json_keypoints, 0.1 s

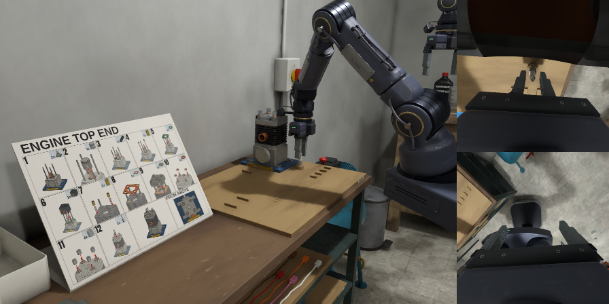R 341 -125 1209, 0 0 -100, 0 -100 0, 110. L 461 326 919, 0 1 -100, 59 -81 0, 29. Base. Camera -724 959 1298, 92 -28 -27, -29 -96 0
{"right": {"points": [341.0, -124.7, 1329.4, 340.7, -59.8, 1209.4, 340.7, -189.8, 1209.5]}, "left": {"points": [461.4, 325.3, 1039.4, 475.7, 306.2, 919.3, 447.3, 345.6, 919.4]}, "base": [0.0, 0.0, 0.000]}

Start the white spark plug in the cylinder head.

{"right": {"points": [340.5, -124.9, 1329.5, 340.4, -59.9, 1209.5, 340.3, -189.9, 1209.5]}, "left": {"points": [461.2, 325.1, 1018.5, 475.4, 306.0, 898.4, 447.0, 345.3, 898.6]}}
